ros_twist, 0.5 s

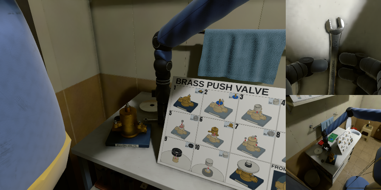R 785 -74 802, -3 -1 -100, -94 -35 3, 19, tips 0 -22 158, 15 19 160, -15 20 160. Camera 69 -281 1276, 84 36 -42, 37 -93 -4

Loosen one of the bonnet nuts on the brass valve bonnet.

twist: {linear: {x: 0.000, y: 0.000, z: -0.002}, angular: {x: 0.00, y: 0.00, z: 0.00}}
gripper: {position: 0.010}
thumb: {thumb_x: 0.000, thumb_y: 0.010, thumb_z: 0.001}
index: {index_x: 0.000, index_y: -0.009, index_z: 0.001}
middle: {middle_x: 0.000, middle_y: -0.008, middle_z: 0.000}
